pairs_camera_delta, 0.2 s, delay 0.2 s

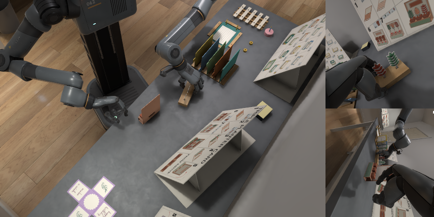R -175 36 1242, 54 76 36, 80 -60 9, 15, tips 17 24 124, 25 68 125, 6 44 75, -13 41 66. L 123 -93 1367, 1 47 88, -91 -36 20, 39, tips 17 -19 123, 26 -75 125, 6 -75 125, -15 -75 121. Camera 1195, 0 -47 -88

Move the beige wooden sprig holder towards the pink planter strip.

R: position x=+0 y=+0 z=+0 thumb thumb_x=+0 thumb_y=+0 thumb_z=+0 index index_x=+0 index_y=-1 index_z=+0 middle middle_x=+0 middle_y=+0 middle_z=+0 ring ring_x=+0 ring_y=+0 ring_z=+0 | L: position x=+0 y=+3 z=+5 grip=-15 thumb thumb_x=+1 thumb_y=-15 thumb_z=-3 index index_x=-1 index_y=+9 index_z=-1 middle middle_x=+0 middle_y=+6 middle_z=-1 ring ring_x=+0 ring_y=+2 ring_z=-1
